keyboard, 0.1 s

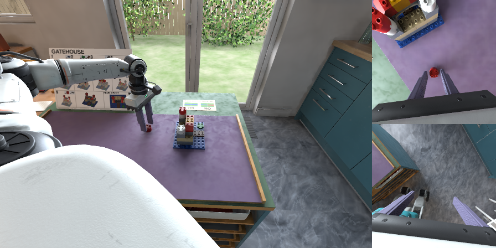R 396 154 -90, 0 100 0, 67 0 -74, 128. L -170 461 526, 0 100 0, -38 0 -92, 42. Base. Head 48 41. Camera 501, 0 66 75, 100 0 0

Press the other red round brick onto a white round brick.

L> f2
